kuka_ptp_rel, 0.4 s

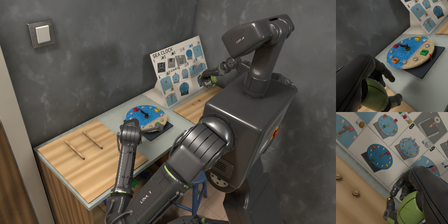R joints -15 62 21 97 72 -57 -14, 424 -508 72, 6 0 -100, 99 14 6, 1, tips 18 34 107, 18 56 109, 6 44 68, -10 41 61, -21 40 55. L joints 15 43 -32 131 43 -59 24, 386 80 99, 6 -35 -93, -82 52 -25, 15, tips 15 -26 124, 15 -68 125, 6 -43 74, -10 -41 66, -22 -39 60. Torso joints 445. Base. Camera -163 679 864, 45 -65 -61, -77 -63 9

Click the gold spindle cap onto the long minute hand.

R: PTP_REL {A1 12.88, A2 0.85, A3 -15.75, A4 5.56, A5 2.92, A6 -2.55, A7 -4.30}
R: GRIP(0.0)
R: SET_ring({ring_x 0.1, ring_y 1.6, ring_z -2.2})
R: SET_little({little_x -0.3, little_y 0.9, little_z -1.0})
L: PTP_REL {A1 0.03, A2 -0.05, A3 -0.03, A4 0.01, A5 -0.06, A6 -0.06, A7 0.03}
L: GRIP(14.4)
